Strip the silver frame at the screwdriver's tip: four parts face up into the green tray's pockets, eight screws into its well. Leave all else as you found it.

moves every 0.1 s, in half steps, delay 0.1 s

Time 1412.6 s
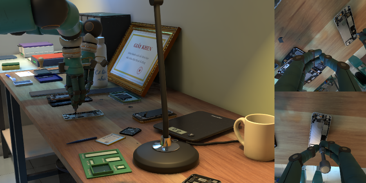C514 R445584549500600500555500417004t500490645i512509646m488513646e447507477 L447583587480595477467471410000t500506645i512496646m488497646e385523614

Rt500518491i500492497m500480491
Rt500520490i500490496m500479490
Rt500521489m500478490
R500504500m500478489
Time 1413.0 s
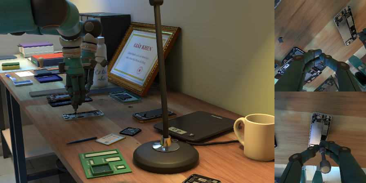C514 R445584549500600500555500417003t500491645i512509646m488513645e447507477 L447583587480595477467471410000t500506645i512496646m488497646e385523614

hold
hold
hold
hold
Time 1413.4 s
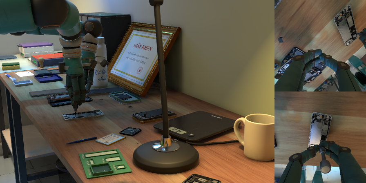C514 R445584549500600500555500417003t500491645i512509646m488513645e447507477 L447583587480595477467471410000t500506645i512496646m488497646e385523614

hold
hold
hold
hold
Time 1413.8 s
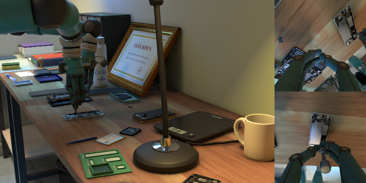C514 R445584549500600500555500417003t500491645i512509646m488513645e447507477 L447583587480595477467471410000t500506645i512496646m488497646e385523614

R500504500500468500500
R498504500500436500500e500500500
R496504501500412500500
R496504501500398500500
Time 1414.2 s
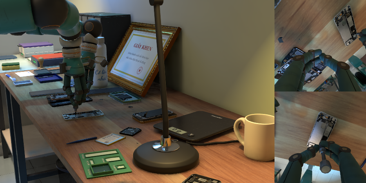C514 R445584549500600500583500444003t500491645i512509646m488513645e447507477 L447583587480595477467471410000t500506645i512496646m488497646e385523614

R496504499500392500500e500504502
R496504499498390500500
R496504499498390500500
R497504496500390500500e501504494
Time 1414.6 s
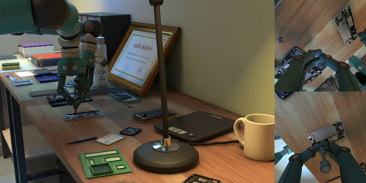C514 R444584549500600500599500510003t500491645i512509646m488513645e447508477 L447583587480595477467471410000t500506645i512496646m488497646e385523614

R497504494500390500500
R497504496500390500500
R499504496498390500500e500502500
R499504496498390500500
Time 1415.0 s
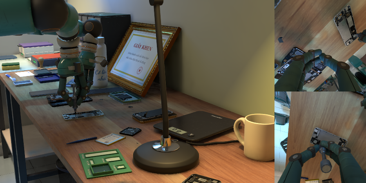C514 R444584549500600500562500578003t500491645i512509646m488513645e447509476 L447583587480595477467471410000t500506645i512496646m488497646e385523614

R501504496498390502500
R501504496500398502500
R501504496500434500500e500498500
R500504498
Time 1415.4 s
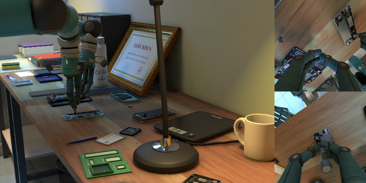C514 R444584548500600500490500599003t500491645i512509646m488513645e447509475 L447583587480595477467471410000t500506645i512496646m488497646e385523614

hold
hold
hold
hold
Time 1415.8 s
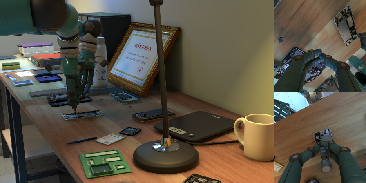C514 R444584548500600500488500599003t500491645i512509646m488513645e447508475 L447583587480595477467471410000t500506645i512496646m488497646e385523614

hold
hold
hold
hold
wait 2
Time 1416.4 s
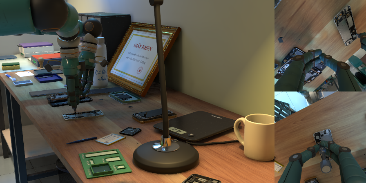C514 R444584548500600500488500599003t500491645i512509646m488513645e447508475 L447583587480595477467471410000t500506645i512496646m488497646e385523614

hold
R500502500
R500498500
hold
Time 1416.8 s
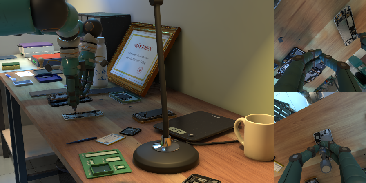C514 R444584548500600500488500599003t500491645i512509646m488513645e447508475 L447583587480595477467471410000t500506645i512496646m488497646e385523614

Rt500518491i500491497m500480491
R500502498t500514493i500495498m500483493
hold
R500504500
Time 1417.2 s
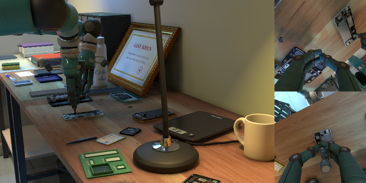C514 R444584548500600500488500599004t500490645i512509646m488513646e447508475 L447583587480595477467471410000t500506645i512496646m488497646e385523614

R500506500
Rt500515492i500493497m500482492
Rt500517491i500492496m500480491
Rt500520490i500490496m500479490
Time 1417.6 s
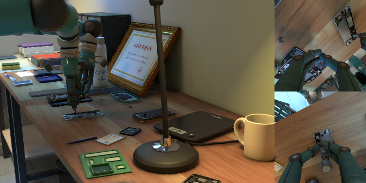C514 R444584548500600500488500599004t500491645i512509646m488513646e447509475 L447583587480595477467471410000t500506645i512496646m488497646e385523614

Rt500521489i500489495m500478489
hold
hold
hold
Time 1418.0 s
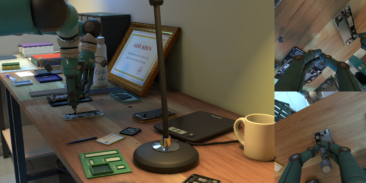C514 R444584548500600500488500599003t500491645i512509646m488513645e447509475 L447583587480595477467471410000t500506645i512496646m488497646e385523614

hold
hold
hold
hold
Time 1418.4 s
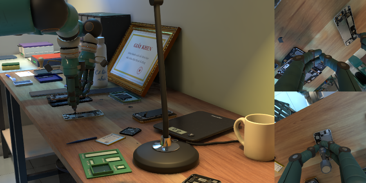C514 R444584548500600500488500599003t500491645i512509646m488513645e447509475 L447583587480595477467471410000t500506645i512496646m488497646e385523614

hold
hold
R500500500
R500498500
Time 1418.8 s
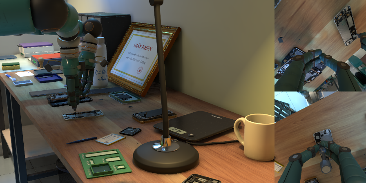C514 R444584548500600500488500599003t500491645i512509646m488513645e447509475 L447583587480595477467471410000t500506645i512496646m488497646e385523614

R500498500
R498498500t500515493i500494498m500482492
R498500500t500514493i500495498
R500502500m500483493
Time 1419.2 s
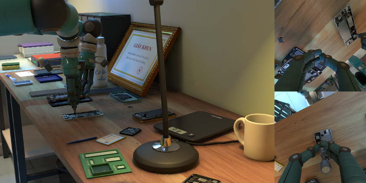C514 R444584548500600500488500599004t500490645i512509646m488513645e447508475 L447583587480595477467471410000t500506645i512496646m488497646e385523614

R500504500
R500504500
hold
Rt500517492i500493497m500481492
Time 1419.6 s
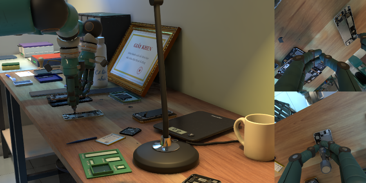C514 R444584548500600500488500599004t500490645i512509646m488513646e447509475 L447583587480595477467471410000t500506645i512496646m488497646e385523614

Rt500519490i500491496m500479490
Rt500521489i500489496m500478490
hold
hold
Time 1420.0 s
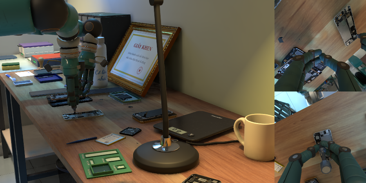C514 R444584548500600500488500599003t500491645i512509646m488513645e447509475 L447583587480595477467471410000t500506645i512496646m488497646e385523614

Rm500478489
hold
hold
hold
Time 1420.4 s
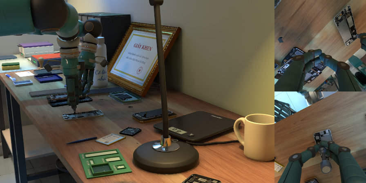C514 R444584548500600500488500599003t500491645i512509646m488513645e447509475 L447583587480595477467471410000t500506645i512496646m488497646e385523614

hold
hold
hold
hold
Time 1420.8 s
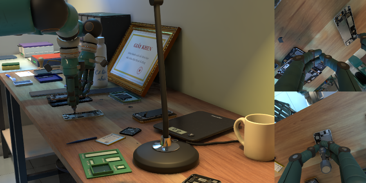C514 R444584548500600500488500599003t500491645i512509646m488513645e447509475 L447583587480595477467471410000t500506645i512496646m488497646e385523614

R502504498500472500500
R502504498500440500500
R502504498498418500500
R504504497498406500500e500502500
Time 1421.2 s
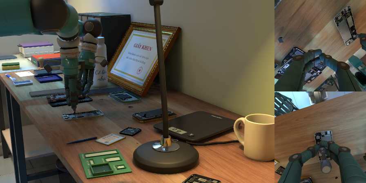C514 R444584548500600500468500595003t500491645i512509646m488513645e447509475 L447583587480595477467471410000t500506645i512496646m488497646e385523614

R504504499500402500500
R504504499500400500500
R504504499500400500500e500502502
R504504499500406500500
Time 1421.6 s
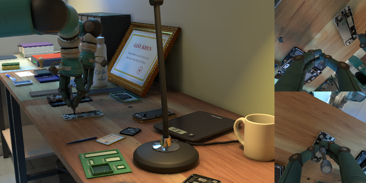C514 R445584547500600500415500552003t500491645i512509646m488513645e447510474 L447583587480595477467471410000t500506645i512496646m488497646e385523614

R504504499500440500500
R502504500500476500500
hold
hold
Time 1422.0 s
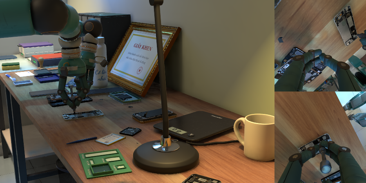C514 R445584547500600500400500510003t500491645i512509646m488513645e447510474 L447583587480595477467471410000t500506645i512496646m488497646e385523614

hold
hold
hold
hold
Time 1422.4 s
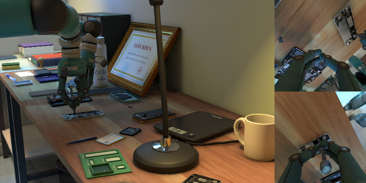C514 R445584547500600500400500510003t500491645i512509646m488513645e447510474 L447583587480595477467471410000t500506645i512496646m488497646e385523614

hold
hold
hold
hold
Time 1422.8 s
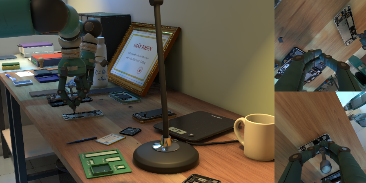C514 R445584547500600500400500510003t500491645i512509646m488513645e447510474 L447583587480595477467471410000t500506645i512496646m488497646e385523614

hold
R500502500
R500498500
R502498500
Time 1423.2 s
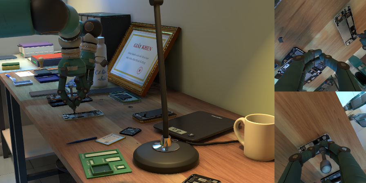C514 R445584547500600500400500510003t500491645i512509646m488513645e447510474 L447583587480595477467471410000t500506645i512496646m488497646e385523614

Rt500518491i500491496m500480491
R502502500t500514494i500495498m500483493
hold
R500504500t500514493
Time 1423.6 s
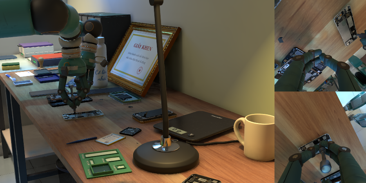C514 R445584547500600500400500510004t500490645i512509646m488513645e447510474 L447583587480595477467471410000t500506645i512496646m488497646e385523614

R500506500
Rt500516492i500494497m500482492
Rt500518491i500492496m500481491
Rt500520489i500490495m500479490
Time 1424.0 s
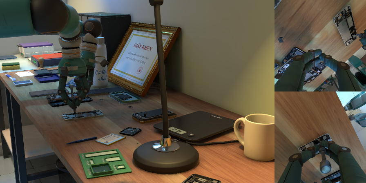C514 R445584547500600500400500510004t500490645i512509646m488513645e447510474 L447583587480595477467471410000t500506645i512496646m488497646e385523614

Rt500521489i500489495m500478490
hold
hold
hold
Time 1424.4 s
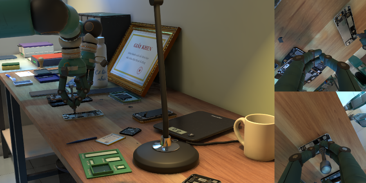C514 R445584547500600500400500510003t500491645i512509646m488513645e447510474 L447583587480595477467471410000t500506645i512496646m488497646e385523614

hold
hold
hold
hold
hold
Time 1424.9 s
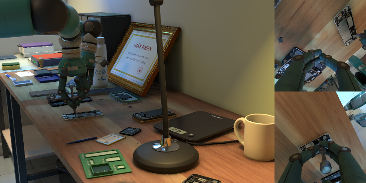C514 R445584547500600500400500510003t500491645i512509646m488513645e447510474 L447583587480595477467471410000t500506645i512496646m488497646e385523614

hold
hold
R500502498
R500498498
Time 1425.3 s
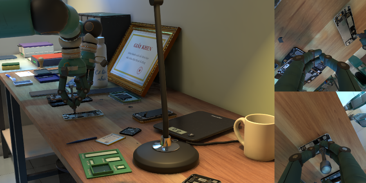C514 R445584547500600500400500510003t500491645i512509646m488513645e447510474 L447583587480595477467471410000t500506645i512496646m488497646e385523614

hold
Rt500515493i500494498m500482492
R500502500t500514493i500495498
Rm500483492
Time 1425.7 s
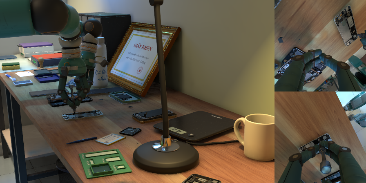C514 R445584547500600500400500510004t500490645i512509646m488513646e447510474 L447583587480595477467471410000t500506645i512496646m488497646e385523614

R500504500m500483493
hold
R500504500t500515492i500494497m500482492
Rt500518491i500492496m500480491
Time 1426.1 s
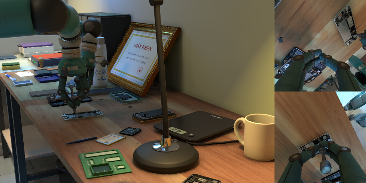C514 R445584547500600500400500510004t500490645i512509646m488513646e447510474 L447583587480595477467471410000t500506645i512496646m488497646e385523614

Rt500520490i500490496m500479490
Rt500520489m500478489
hold
hold
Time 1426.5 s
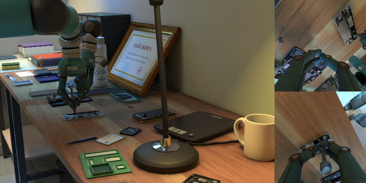C514 R445584547500600500400500510003t500491645i512509646m488513645e447510474 L447583587480595477467471410000t500506645i512496646m488497646e385523614

hold
R500504500
hold
hold
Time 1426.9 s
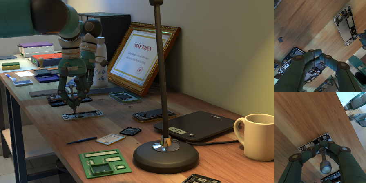C514 R445584547500600500400500510003t500491645i512509646m488513645e447510474 L447583587480595477467471410000t500506645i512496646m488497646e385523614

hold
hold
hold
hold
R500500500
